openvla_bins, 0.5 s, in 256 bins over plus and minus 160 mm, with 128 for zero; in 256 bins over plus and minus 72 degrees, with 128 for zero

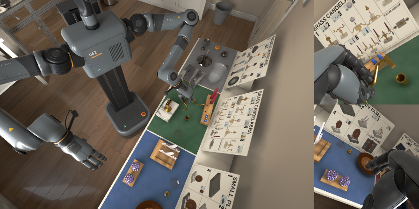R -279 208 650, 0 45 89, 78 56 -29, 96, tips 17 -13 122, 29 106 123, 6 107 125, -18 107 121. L 174 -25 940, 7 46 89, -94 -25 21, 3, tips 16 -37 123, 24 -56 125, 6 -56 124, -14 -43 57. Base. Camera 996, 0 -45 -89

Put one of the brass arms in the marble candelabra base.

128 128 128 128 128 128 255 128 128 128 128 128 128 128 128 128 128 128 128 121 113 131 113 160 118 0 128 128 128 128 128 128 128 128 128 128 128 128 128 128 128
